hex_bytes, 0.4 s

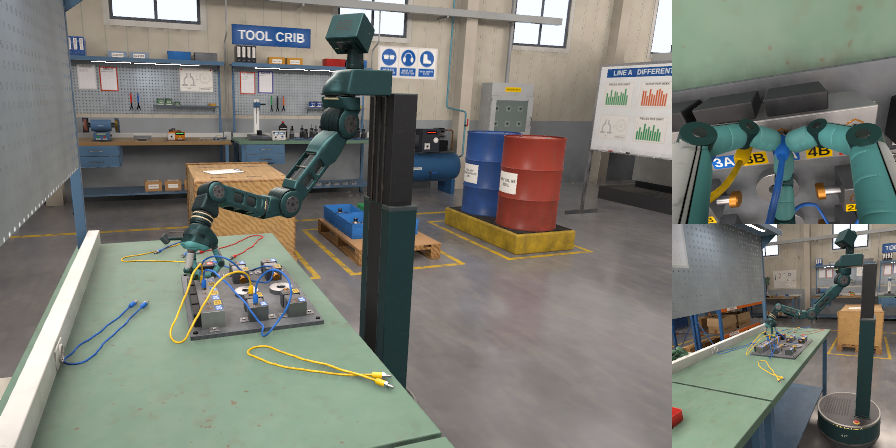R -367 502 1359, 1 100 0, 34 0 94, 8, tips 0 -12 135, 9 5 135, -11 7 136. Base. Camera 1414, 1 24 97, 100 -2 0

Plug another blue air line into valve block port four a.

80B7F97D380C8047FFF5F800800800800800800800800800800800800
